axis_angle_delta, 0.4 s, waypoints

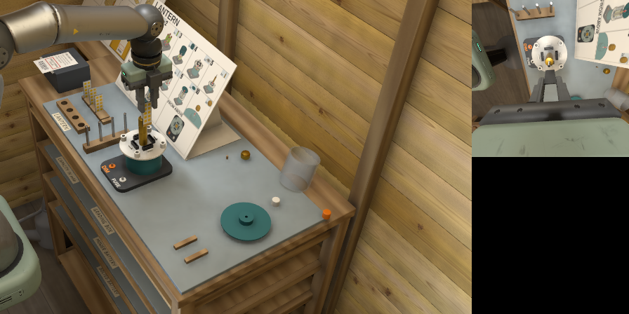R 486 41 240, 0 0 -100, 100 0 0, 23. Camera -62 -975 1100, 48 58 -66, 81 -58 8

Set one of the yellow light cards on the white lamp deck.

position: 0.0 0.0 -5.5; rotation: 0.15 -0.98 -0.16 0.2; gripper: 1.7
